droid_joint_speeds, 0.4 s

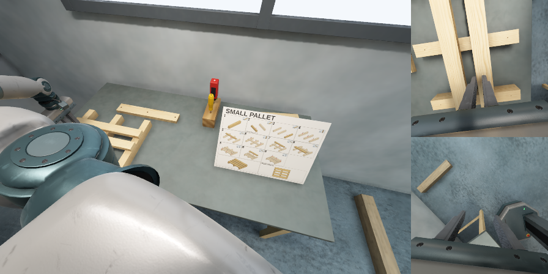R joints 109 89 -107 117 -89 91 -39, 423 -542 279, 0 0 -100, -91 41 0, 76. L joints 78 109 -119 70 111 -54 -113, 126 875 88, 0 -1 -100, -91 -41 0, 15. Torso joints 774. Base. Head 37 54. Camera 110 45 729, 47 36 -81, 61 -80 0

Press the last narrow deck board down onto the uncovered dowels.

[0.00, 0.00, 0.00, 0.00, 0.00, 0.00, 0.00, 0.40, 0.25, -0.10, -0.38, -0.38, 0.27, 0.00, -0.35, 0.89, 0.000, 0.000, 0.000, 0.000, 0.00, 0.00]
